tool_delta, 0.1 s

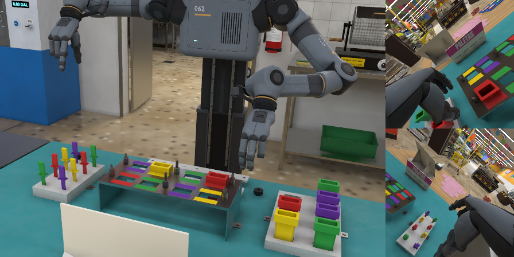R -368 252 1203, 0 100 0, -24 0 -97, 71, tips 17 -13 122, 29 105 124, 6 44 75, -13 40 67. L 167 439 952, 0 100 -1, 32 0 95, 45, tips 17 -16 124, 26 -77 125, 6 -77 125, -13 -40 66. Base. Camera 622, 1 35 94, 100 -4 0

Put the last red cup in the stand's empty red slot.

R500500500500500500501t500500500i500500500m500500500r500500500 L448496514500500500499t500500500i500500500m500500500r500500500 B500500500
